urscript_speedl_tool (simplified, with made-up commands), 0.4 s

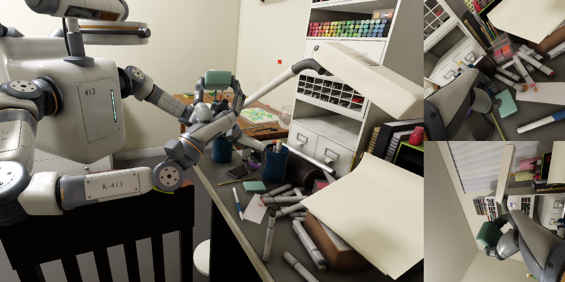R 15 90 525, -6 -76 64, 99 0 10, 46, tips 15 15 124, 24 76 125, 6 77 126, -10 42 56, -22 42 51. L 165 422 736, 15 99 -8, -99 14 -10, 9, tips 15 -30 124, 15 -64 126, 6 -44 74, -10 -40 66, -22 -39 59. Camera 1247, 1 39 92, 100 -3 0

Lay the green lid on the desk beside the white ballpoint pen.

right: speedl(in_tool([0.000, 0.000, 0.000, 0.00, 0.00, 0.00]), a=5)
right: rq_move(172)
right: set_thumb([0.000, 0.000, 0.000])
right: set_index([0.000, 0.000, 0.000])
right: set_middle([0.000, 0.000, 0.000])
right: set_ring([0.000, 0.000, 0.000])
right: set_little([0.000, 0.000, 0.000])
left: speedl(in_tool([-0.015, 0.001, 0.063, 0.00, -0.01, -0.03]), a=5)
left: rq_move(232)
left: set_thumb([0.000, 0.000, 0.000])
left: set_index([0.000, 0.000, 0.000])
left: set_middle([0.000, 0.000, 0.000])
left: set_ring([0.000, 0.000, 0.000])
left: set_little([0.000, 0.000, 0.000])
